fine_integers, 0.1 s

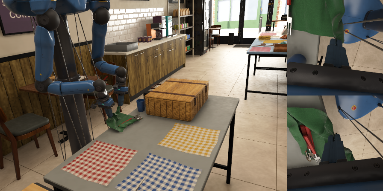R 263 -49 868, 0 26 -97, -100 1 0, 2. L 231 116 876, 1 -20 -98, -100 0 -1, 2. Base. Camera 1115 -1030 1451, -49 80 -34, 87 49 -7
26290,-4906,86803,-20771,20921,2762,195,23132,11646,87590,21151,-21188,2213,165,0,0,0

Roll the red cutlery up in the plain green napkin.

24940,-5020,85481,-20790,20905,2779,0,22355,11634,85967,21148,-21186,2231,0,2,-22,-2
